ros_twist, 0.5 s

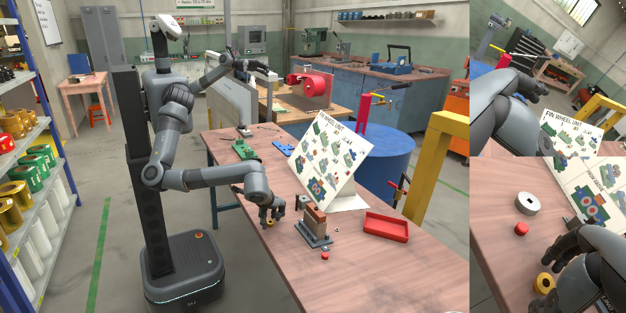R 274 -564 844, 0 0 -100, 90 44 0, 49, tips 16 14 124, 27 80 125, 6 79 125, -13 40 67. L 512 44 1261, -9 -95 -28, -99 11 -6, 96, tips 17 13 122, 29 -106 123, 6 -107 125, -18 -107 121. Base. Camera -116 -1242 1485, 32 84 -44, 93 -37 -3

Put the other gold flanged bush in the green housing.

right_twist: {linear: {x: 0.000, y: -0.001, z: -0.003}, angular: {x: 0.00, y: 0.00, z: 0.00}}
right_gripper: {position: 0.034}
right_thumb: {thumb_x: -0.001, thumb_y: 0.019, thumb_z: 0.001}
right_index: {index_x: -0.003, index_y: -0.018, index_z: 0.000}
right_middle: {middle_x: 0.000, middle_y: -0.017, middle_z: 0.001}
right_ring: {ring_x: 0.000, ring_y: 0.000, ring_z: 0.000}
left_twist: {linear: {x: 0.000, y: 0.000, z: 0.000}, angular: {x: 0.00, y: 0.00, z: 0.00}}
left_gripper: {position: 0.096}
left_thumb: {thumb_x: 0.000, thumb_y: 0.000, thumb_z: 0.000}
left_index: {index_x: 0.000, index_y: 0.000, index_z: 0.000}
left_middle: {middle_x: 0.000, middle_y: 0.000, middle_z: 0.000}
left_ring: {ring_x: 0.000, ring_y: 0.000, ring_z: 0.000}
cmd_vel: {linear: {x: 0.000, y: 0.000}, angular: {z: 0.000}}
